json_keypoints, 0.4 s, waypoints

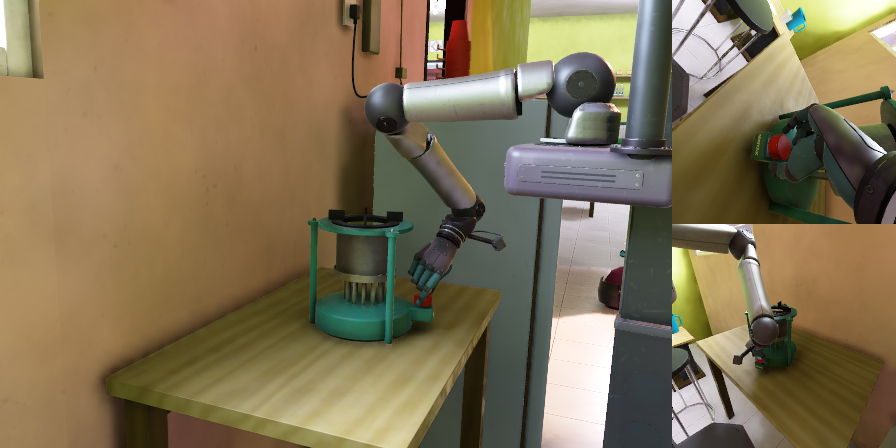R 360 -57 72, 36 10 -93, -13 99 6, 33, tips 15 14 124, 15 80 125, 6 44 74, -10 40 66, -21 39 60. Base. Camera -120 1161 470, 50 -85 -18, -86 -51 2
{"arm": {"points": [316.4, -69.0, 183.6, 363.1, -83.6, 70.9, 356.4, -31.0, 73.8], "thumb": [14.5, 13.5, 124.3], "index": [15.1, 79.6, 125.2], "middle": [6.3, 43.7, 74.1], "ring": [-9.9, 40.4, 66.0], "little": [-21.2, 38.8, 60.0]}, "base": [0.0, 0.0, 0.000]}

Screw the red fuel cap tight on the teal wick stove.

{"arm": {"points": [317.4, -112.8, 171.3, 378.7, -79.1, 70.3, 339.7, -42.8, 72.7], "thumb": [14.5, 13.2, 124.3], "middle": [6.4, 44.0, 73.5], "ring": [-9.9, 40.5, 66.0], "little": [-20.9, 38.7, 60.0]}, "base": [0.3, 0.0, 0.000]}
